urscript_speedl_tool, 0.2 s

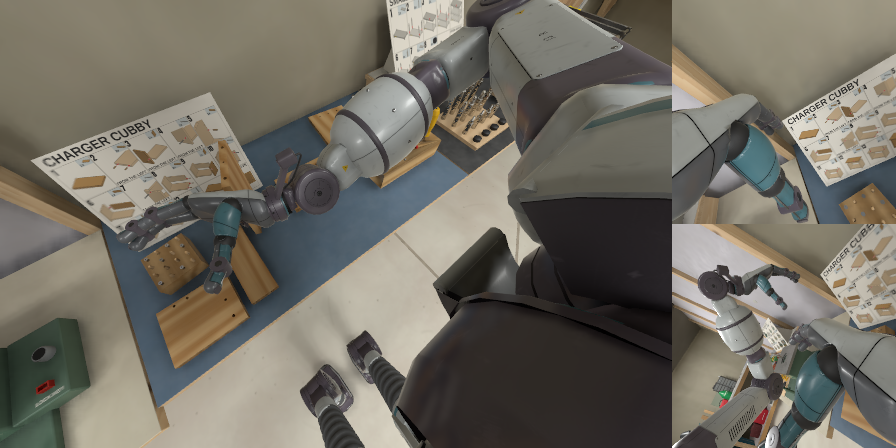R -245 312 100, -44 -6 -90, -90 12 43, 119, tips 22 -31 142, 30 147 143, 6 146 144. L -573 280 234, 0 100 0, 63 0 -78, 119, tips 22 14 152, 30 -130 154, 6 -130 154. Base. Head -39 62. Camera 1415, 0 89 46, 100 0 0

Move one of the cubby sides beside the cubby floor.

speedl(in_tool([-0.030, -0.040, 0.179, 0.68, -0.54, 0.32]), a=5) # right
rq_move(0) # right
set_thumb([0.000, 0.000, 0.000]) # right
set_index([0.000, 0.000, 0.000]) # right
set_middle([0.000, 0.000, 0.000]) # right
speedl(in_tool([0.000, 0.000, 0.000, 0.00, 0.00, 0.00]), a=5) # left
rq_move(0) # left
set_thumb([0.000, 0.000, 0.000]) # left
set_index([0.000, 0.000, 0.000]) # left
set_middle([0.000, 0.000, 0.000]) # left
set_base([0.000, 0.000, 0.00])
set_head([0.00, 0.00])
